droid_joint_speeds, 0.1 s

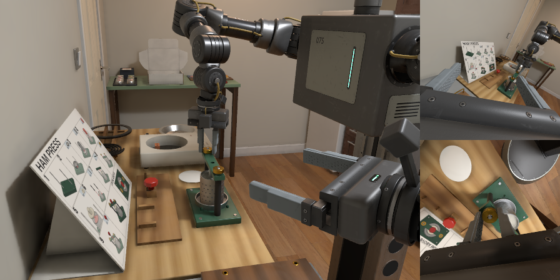R joints 103 17 -110 119 -70 2 132, 434 -124 1000, 1 0 -100, -85 53 0, 29. L joints 10 64 15 97 -59 44 -122, 497 418 1179, 45 -89 -7, -89 -45 9, 110. Torso joints 807. Camera 716 763 1364, -29 -89 -34, -95 30 2

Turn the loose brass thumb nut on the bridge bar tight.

[0.00, 0.00, 0.01, 0.02, 0.00, -0.01, 0.03, 0.65, -0.01, 0.00, 0.02, 0.01, 0.00, 0.00, 0.01, 0.00, 0.000]
